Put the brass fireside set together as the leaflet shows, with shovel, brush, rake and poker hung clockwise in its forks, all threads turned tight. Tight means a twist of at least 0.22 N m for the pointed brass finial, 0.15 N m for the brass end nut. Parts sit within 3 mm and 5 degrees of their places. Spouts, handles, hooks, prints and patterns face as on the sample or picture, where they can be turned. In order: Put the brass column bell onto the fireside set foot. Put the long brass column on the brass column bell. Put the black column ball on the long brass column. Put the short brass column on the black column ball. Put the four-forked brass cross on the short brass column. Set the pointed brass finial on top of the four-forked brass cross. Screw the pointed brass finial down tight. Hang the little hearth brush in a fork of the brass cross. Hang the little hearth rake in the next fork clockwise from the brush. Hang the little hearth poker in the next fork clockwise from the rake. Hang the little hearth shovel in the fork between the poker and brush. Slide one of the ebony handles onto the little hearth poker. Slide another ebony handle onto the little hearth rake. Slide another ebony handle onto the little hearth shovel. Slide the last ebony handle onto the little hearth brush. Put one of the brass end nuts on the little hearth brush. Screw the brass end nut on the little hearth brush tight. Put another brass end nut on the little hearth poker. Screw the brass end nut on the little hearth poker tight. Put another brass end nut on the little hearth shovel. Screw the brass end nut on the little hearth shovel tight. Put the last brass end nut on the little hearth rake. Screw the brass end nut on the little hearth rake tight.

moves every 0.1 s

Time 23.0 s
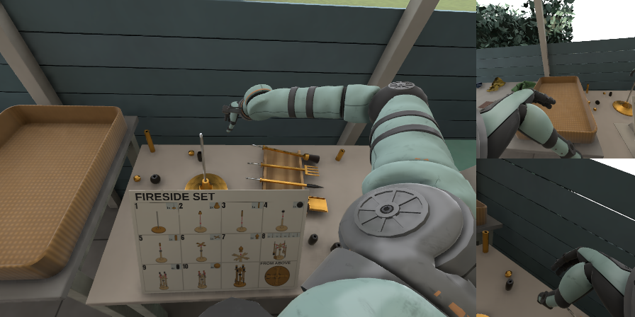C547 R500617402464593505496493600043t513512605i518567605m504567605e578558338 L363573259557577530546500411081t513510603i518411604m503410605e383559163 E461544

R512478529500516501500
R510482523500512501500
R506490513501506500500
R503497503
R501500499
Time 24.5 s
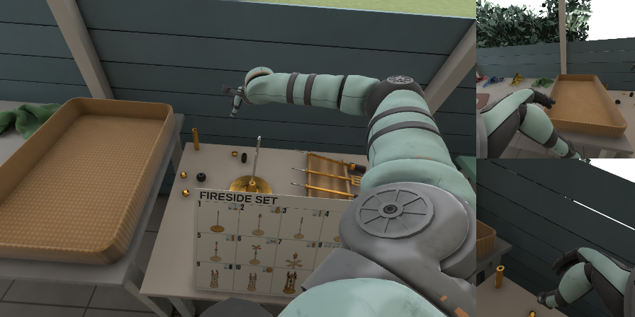C547 R503611410464593510511493599043t513512605i518567605m504567605e575556339 L363573259557577530546500411081t513510603i518411604m503410605e383559163 E461544

B536543531
B533538528
B527531523
B519522516
B509511508
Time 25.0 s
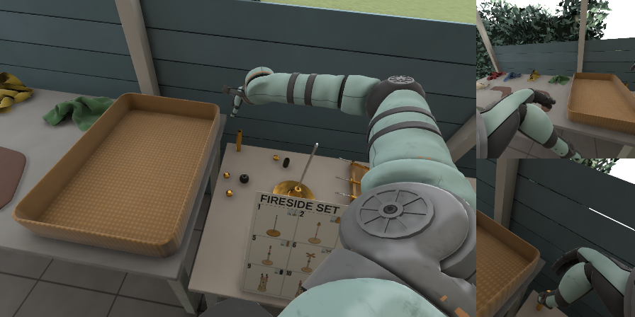C547 R504611410465593511511493599043t513512605i518567605m504567605e578556339 L363574259557576530546500411081t513510603i518411604m503410605e385559163 E461544

hold
hold
hold
hold
hold
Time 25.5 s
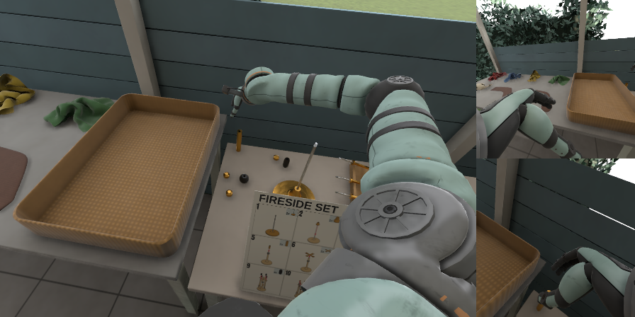C547 R503611410464593511511493599043t513512605i518567605m504567605e575556339 L363573259557577530546500411081t513510603i518411604m503410605e383559163 E461544

hold
hold
hold
hold
R501502500500501500500
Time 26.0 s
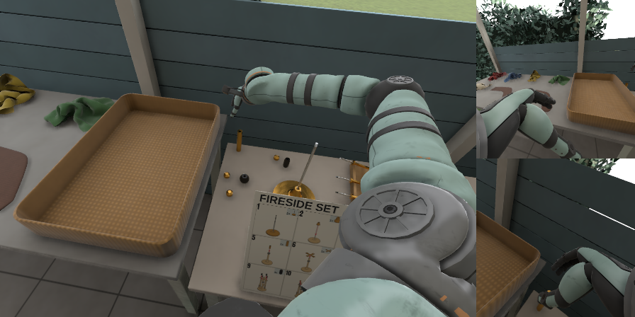C547 R503611410464593511511493599043t513512605i518567605m504567605e575556339 L363573259557577530546500411081t513510603i518411604m503410605e382559163 E461544

R505509502500505500500
R511517505500510500500
R515522507500514501500
R516525508500516501500
R514526508499517502500
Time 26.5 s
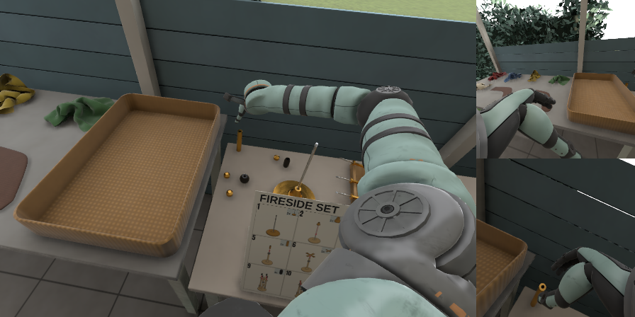C547 R510621414466592518533494594043t513512605i518567605m504567605e574561339 L363573259557577530546500411081t513510603i518411604m503410605e383559163 E461544

R512526508499517502500
R511524507500517502500
R510523507500517502500
R509524507499517502500
R507523508499516503500
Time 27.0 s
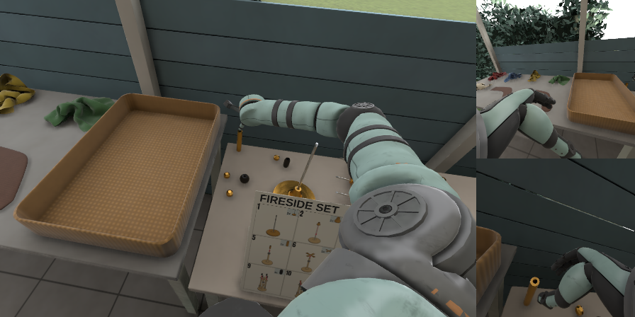C547 R515634419469591527561498579043t513512605i518567605m504567605e567571340 L363573259557577530546500411081t513510603i518411604m503410605e383559163 E461544

R504520507500514503500
R503516505500511502500
R501511503500506501500
R499507502500502500500
hold
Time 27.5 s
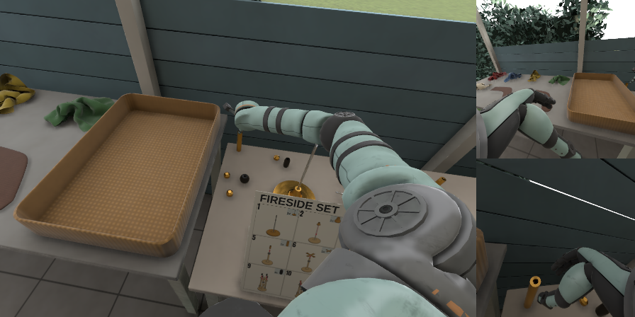C547 R516641421470590530572500570043t513512605i518567605m504567605e560577340 L363573259557577530546500411081t513510603i518411604m503410605e383559163 E461544

R500502499
R501501499
hold
R500502500t500503500i500497500m500497500
R498509503t500506500i500495500m500495500
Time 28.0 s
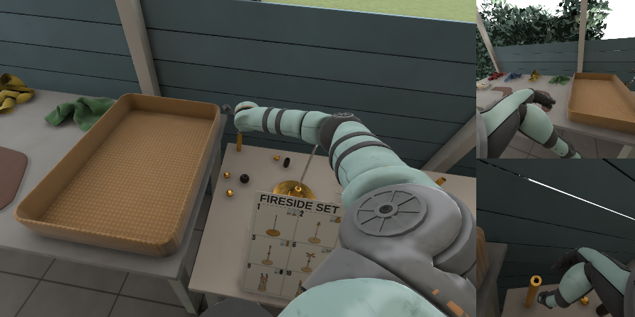C547 R516642422470591530572500570040t513513605i518565605m504566605e560577340 L363573259557577530546500411081t513510603i518411604m503410605e383559163 E461544

R495517506i500495500m500495500
R493521506t500502500i500499500m500499500
R493522506t500507499i500495499m500497499
R494520506t500502500i500498500m500498500
R495517505t500506499i500495500m500497500
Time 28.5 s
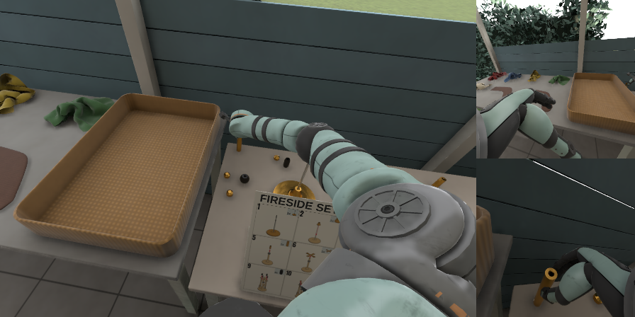C547 R512652425470591530571500570028t513520604i517560605m504561605e548583339 L363573259557577530546500411081t513510603i518411604m503410605e383559163 E461544

R498510502t500499500i500501500m500499500
Ri500501500
hold
Rt500502500i500497500m500498500
Rt500504500i500495500m500495500
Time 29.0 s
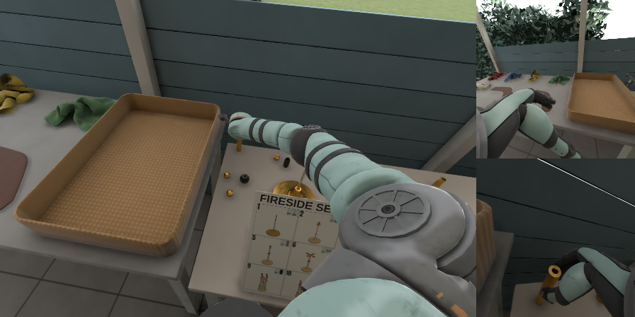C547 R512654426470591530571500570028t513519604i518560605m504560605e545585339 L363573259557577530546500411081t513510603i518411604m503410605e383559163 E461544

Rt500504500
Rt500504500i500495500m500495500
Rt500504500i500495500m500495500
Ri500495500m500495500
Rt500499500i500500499m500495500
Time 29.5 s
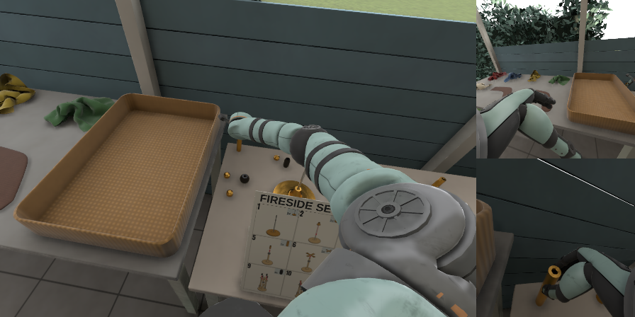C547 R512654426470591531571500570016t513524605i518553606m504552605e545585339 L363573259557577530546500411081t513510603i518411604m503410605e383559163 E461544

Ri500501500m500497500
Rt501509498i500494498m500499499
Rt501517495i500489497m500497498
Rt501513497i500491498m500498499
Rt501513496i499491497m500497498
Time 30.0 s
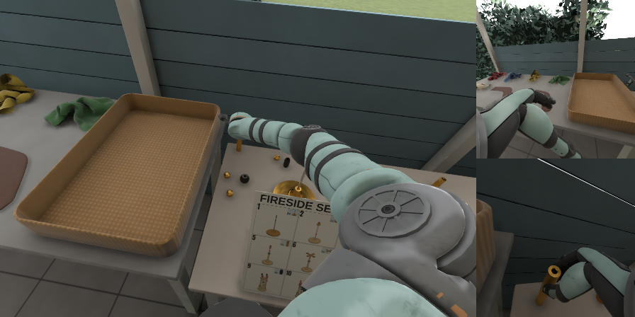C547 R512654426470591530571500570013t513526604i518552605m503551605e545585339 L363573259557577530546500411081t513510603i518411604m503410605e383559163 E461544

Rt502514496i499490497m500496498
Rt502515495i499489496m500495498
hold
R500498500t502516495i499488496
R500486500499499500500e509488505
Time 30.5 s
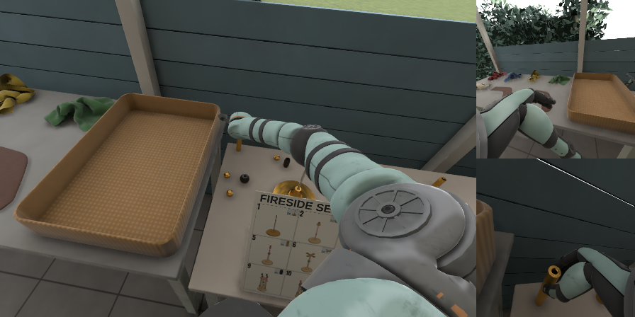C547 R512653425470591530571500570013t513526604i518552605m503550605e545585339 L363573259557577530546500411081t513510603i518411604m503410605e383559163 E461544

R501471499499496499500t502517494i499487496
R502457495499490496500t502519493i499486495m501495498
R503448491499485495500t503520493i499485495m501494498
R504445487499483495500
R504446483499482496500e538462499
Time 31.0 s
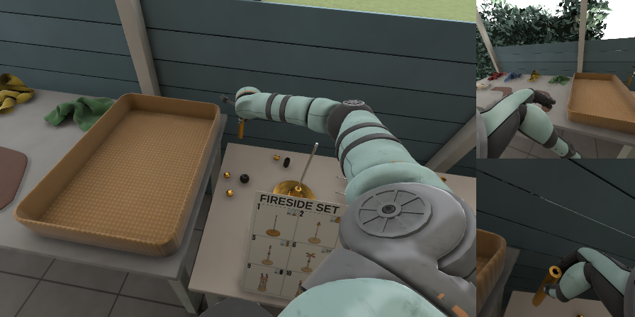C547 R512628421471593522553496584012t513526604i517552606m504550605e562570341 L363573259557577530546500411081t513510603i518411604m503410605e383559163 E461544

R505448479499482497500e536461496
R505450476498482497500e534462492
R505451473498482498500
R505452472499483499500
R505458475499489500500
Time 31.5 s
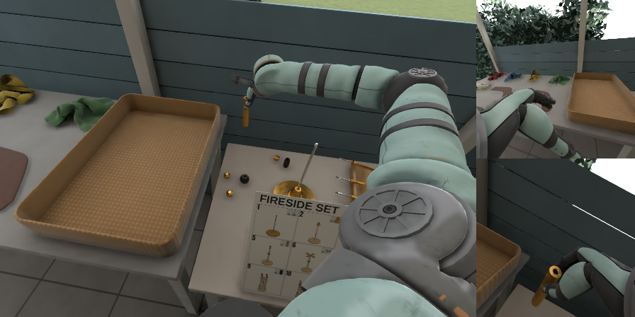C547 R515602408470595512525496597012t513526604i517552606m504550605e580551337 L363573259557577530546500411081t513510603i518411604m503410605e383559163 E461544

R504467479
R503481487
hold
hold
hold
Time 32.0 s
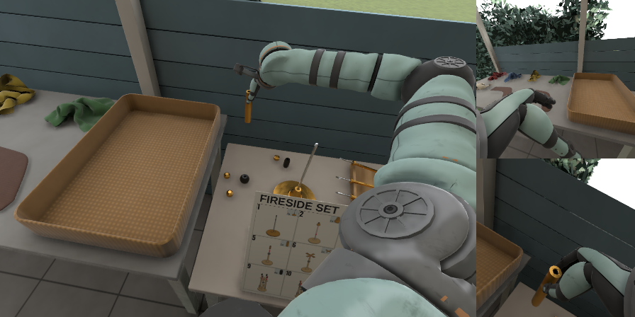C547 R515595403470595510523497597012t513526604i517552606m504550605e584545334 L363573259557577530546500411081t513510603i518411604m503410605e383559163 E461544

hold
B494496504
B484488512
B473479520
B464471526
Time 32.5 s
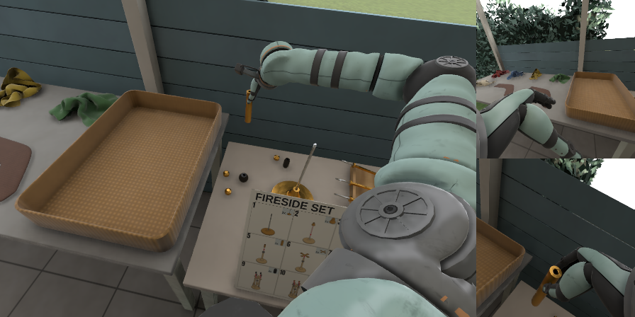C547 R517595403470595510523497597012t513526604i517552606m504550605e587545333 L364574259558576530546499411081t513510603i518411604m503410605e385559162 E461544

B458466531
B454463534
B453463535
B456465533
B461468529
